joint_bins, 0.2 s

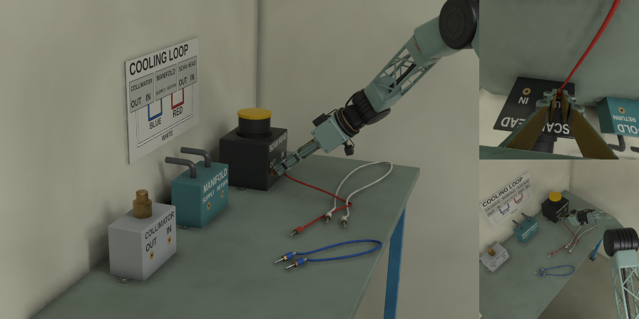R joints 45 64 68 -102 -32 73, 982 -702 71, 76 -2 -65, 3 100 1, 13. Torso joints 166. Base. Camera 356 1280 787, 34 -88 -32, -93 -36 1

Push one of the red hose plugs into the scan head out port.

128 127 130 127 129 128 1 128 128 128 128
